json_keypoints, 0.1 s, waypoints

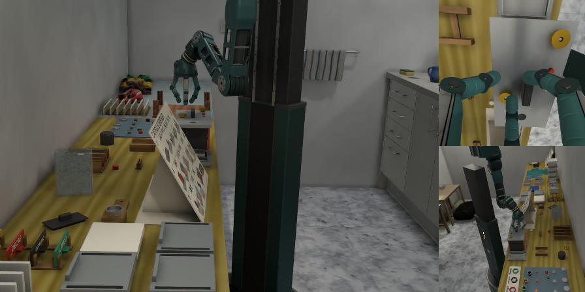R 9 -319 218, 0 0 -100, -29 96 0, 36, tips 0 -27 152, 23 13 153, -23 13 152. Base. Camera 1470 1143 620, -72 -63 -27, -66 75 3
{"arm": {"points": [9.4, -318.9, 337.7, 17.1, -345.8, 217.7, 0.7, -291.9, 217.8], "thumb": [0.0, -26.7, 152.3], "index": [22.6, 13.1, 152.7], "middle": [-23.0, 13.3, 152.5]}, "base": [0.0, 0.0, 0.000]}

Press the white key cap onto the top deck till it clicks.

{"arm": {"points": [100.7, -316.7, 317.7, 118.4, -341.7, 197.9, 83.8, -292.4, 197.6], "thumb": [0.0, -29.7, 152.3], "index": [25.6, 15.1, 152.7], "middle": [-25.0, 14.3, 152.5]}, "base": [1.1, 0.0, 0.000]}
